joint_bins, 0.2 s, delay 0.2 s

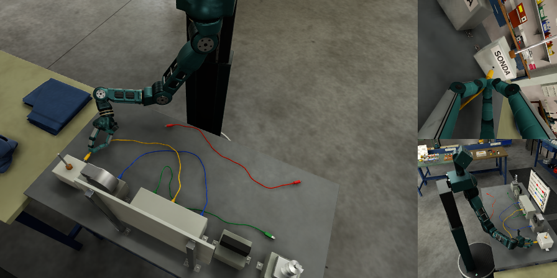R joints 71 27 74 56 -104 -5, 433 -418 50, 90 -24 -37, -4 -88 47, 0, tips 0 -8 152, 4 2 152, -7 4 152. Torso joints 656. Base. Camera 927 137 1032, -55 -5 -83, -17 98 5

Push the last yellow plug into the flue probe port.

127 130 125 128 130 128 11 128 128 128 128 128 128 128 128 128 128 128 128 128
